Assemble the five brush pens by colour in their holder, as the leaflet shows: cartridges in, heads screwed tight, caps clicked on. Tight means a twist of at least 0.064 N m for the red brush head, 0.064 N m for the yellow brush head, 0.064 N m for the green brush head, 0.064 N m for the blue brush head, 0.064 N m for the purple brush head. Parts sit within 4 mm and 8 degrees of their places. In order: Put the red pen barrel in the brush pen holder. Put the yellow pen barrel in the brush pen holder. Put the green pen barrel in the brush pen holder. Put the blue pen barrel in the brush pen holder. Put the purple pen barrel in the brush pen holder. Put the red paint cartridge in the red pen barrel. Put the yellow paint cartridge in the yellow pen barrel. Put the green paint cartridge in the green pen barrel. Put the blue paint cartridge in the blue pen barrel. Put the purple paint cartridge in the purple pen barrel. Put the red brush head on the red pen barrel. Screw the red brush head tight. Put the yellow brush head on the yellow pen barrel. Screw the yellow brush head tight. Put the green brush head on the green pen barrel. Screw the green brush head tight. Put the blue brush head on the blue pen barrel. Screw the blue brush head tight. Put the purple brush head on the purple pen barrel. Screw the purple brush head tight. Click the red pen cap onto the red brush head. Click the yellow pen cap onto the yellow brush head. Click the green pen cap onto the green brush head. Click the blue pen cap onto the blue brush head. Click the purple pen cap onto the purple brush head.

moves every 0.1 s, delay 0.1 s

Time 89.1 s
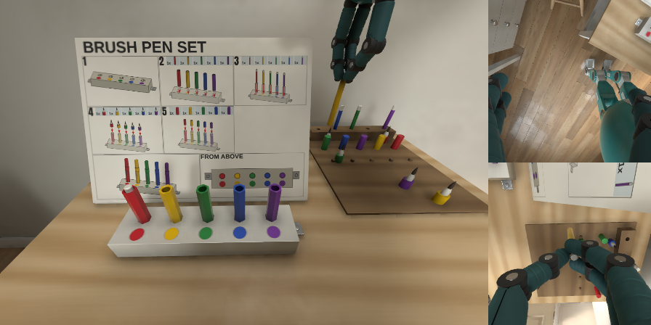C536 R544513330500600501495499600000t500492645i512503646m488507647e611457295 L397465237499600500592501540126t500575645i512426647m488426647e394416163 E476537

R467499446
R457499453
R447498464499501500500e451508527
R441498474e440507528
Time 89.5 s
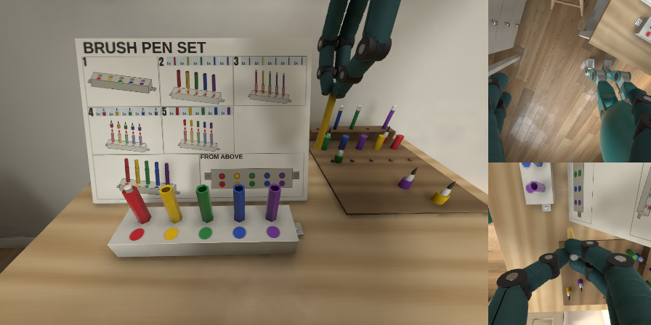C536 R530513307500600501496499600000t500492645i512503646m488507647e604459300 L398465237499600500592501540126t500575645i512426647m488426647e394416163 E476537

R438497481499501500500
R439498483
R437496485500501501500
R438497485
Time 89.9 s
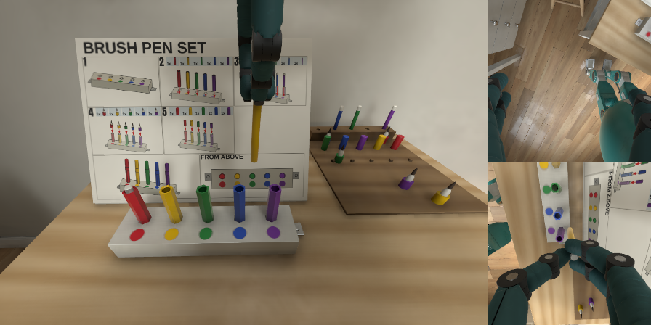C536 R504511297501600500497500600000t500492645i512503646m488507647e577462310 L397465237499600500592501540126t500575645i512426647m488426647e395416163 E476537

R439498485500501500500
R445500487
R463508491
R482515496
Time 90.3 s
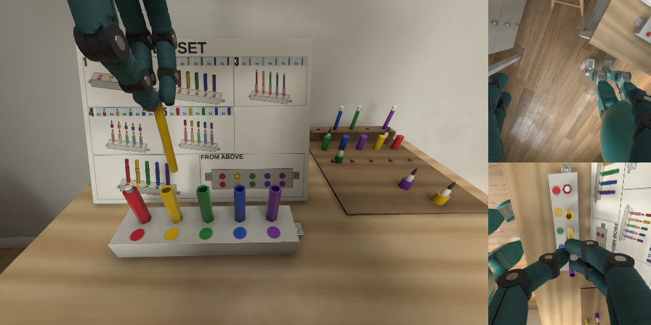C536 R476511291502600500499500600000t500492645i512503646m488507647e549462310 L397465237499600500592501540126t500575645i512426647m488426647e395416163 E476537

R494513499
hold
R500500500500500501500
hold
